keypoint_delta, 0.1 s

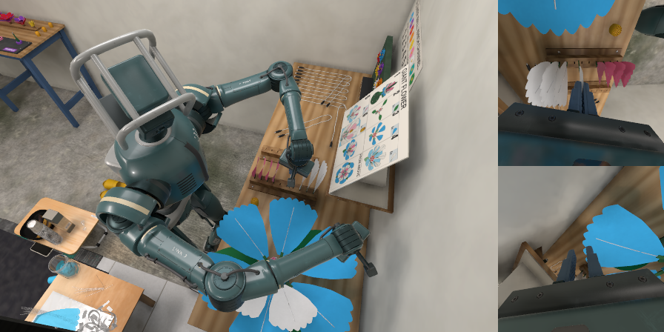R 289 833 309, 37 89 28, -66 46 -59, 20. L 136 852 593, 0 96 29, -86 -15 49, 1. Base. Camera 1877, -3 81 59, 100 3 0

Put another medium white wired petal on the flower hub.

R500500500 L499467503470506463465506474 B500500500
